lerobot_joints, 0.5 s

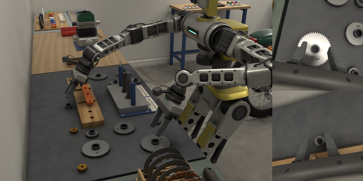R joints 82 -4 -87 36 -122 60 47, 694 -10 71, 57 2 -82, 2 -100 -1, 33. L joints 114 91 -126 126 -118 57 45, 410 373 70, 50 1 -87, 2 -100 0, 51. Torso joints 374. Base. Camera 710 1248 648, -23 -88 -42, -97 26 -1
{"right_j1.pos": 81.9, "right_j2.pos": -3.8, "right_j3.pos": -86.6, "right_j4.pos": 36.2, "right_j5.pos": -122.3, "right_j6.pos": 59.5, "right_j7.pos": 46.7, "right_grip.pos": 30, "left_j1.pos": 113.5, "left_j2.pos": 91.2, "left_j3.pos": -125.6, "left_j4.pos": 126.0, "left_j5.pos": -118.3, "left_j6.pos": 57.4, "left_j7.pos": 44.6, "left_grip.pos": 47, "t1.pos": 373.7, "forward.pos": 0.0, "left.pos": 0.0, "turn_left.pos": 0.0}

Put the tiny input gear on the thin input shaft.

{"right_j1.pos": 79.8, "right_j2.pos": -5.2, "right_j3.pos": -87.2, "right_j4.pos": 33.0, "right_j5.pos": -122.8, "right_j6.pos": 56.8, "right_j7.pos": 46.1, "right_grip.pos": 30, "left_j1.pos": 113.6, "left_j2.pos": 91.2, "left_j3.pos": -125.5, "left_j4.pos": 126.0, "left_j5.pos": -118.4, "left_j6.pos": 57.6, "left_j7.pos": 44.7, "left_grip.pos": 47, "t1.pos": 373.7, "forward.pos": 0.0, "left.pos": 0.0, "turn_left.pos": 0.0}
